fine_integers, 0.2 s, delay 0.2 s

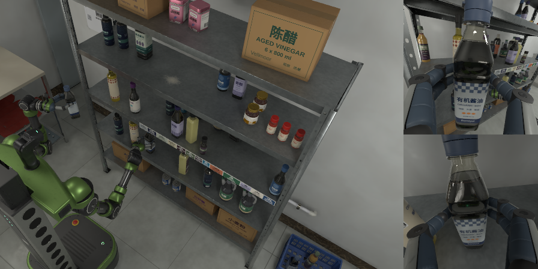R 773 -60 728, 97 -3 -26, -3 -100 0, 58, tips 0 -39 145, 12 37 147, -12 36 147. L 491 301 1102, 88 -48 0, -48 -88 0, 51, tips 0 36 145, 12 -32 146, -12 -32 146. Base. Camera -324 -1060 2442, 59 32 -74, 55 -83 8
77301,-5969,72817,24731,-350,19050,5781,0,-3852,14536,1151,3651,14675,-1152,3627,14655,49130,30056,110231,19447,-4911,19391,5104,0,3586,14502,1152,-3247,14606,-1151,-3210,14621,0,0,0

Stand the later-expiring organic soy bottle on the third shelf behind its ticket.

77292,-6018,72840,24727,-356,19052,5180,0,-3948,14613,1151,2895,14680,-1152,2875,14661,49098,30012,110353,19436,-4908,19398,3614,0,737,13773,1152,-904,13938,-1152,-819,13921,0,-22,-1
